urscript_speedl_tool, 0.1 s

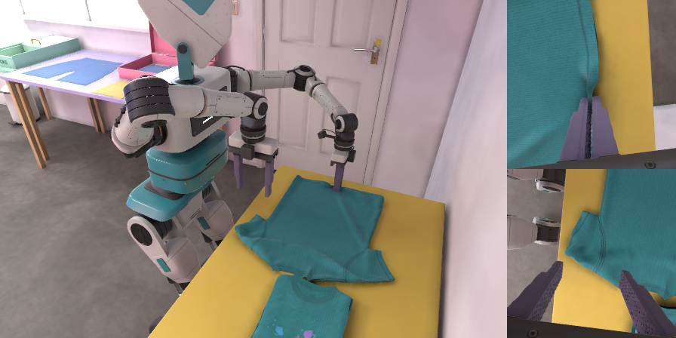R -6 623 866, 0 100 0, 90 0 -43, 80. L 304 797 1107, -2 100 -5, 44 6 90, 4. Base. Camera 811, -1 54 84, 100 1 0

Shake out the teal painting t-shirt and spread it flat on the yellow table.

speedl(in_tool([0.000, 0.000, 0.000, 0.00, 0.00, 0.00]), a=5) # right
rq_move(97) # right
speedl(in_tool([0.000, 0.029, -0.007, 0.00, 0.00, 0.00]), a=5) # left
rq_move(250) # left
set_base([0.000, 0.000, 0.00])
